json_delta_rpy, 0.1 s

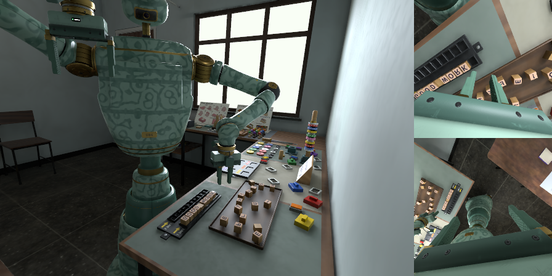R 385 -147 469, 0 0 -100, 0 -100 0, 110. L 287 284 81, -1 0 -100, -1 100 0, 31. Base. Camera 965 6 437, -93 27 -24, 27 96 4

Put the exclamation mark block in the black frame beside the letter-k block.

{"left": {"position": {"x": -1.1, "y": 9.6, "z": 2.0}, "rotation": {"roll": 0.0, "pitch": 0.0, "yaw": 8.6}}}
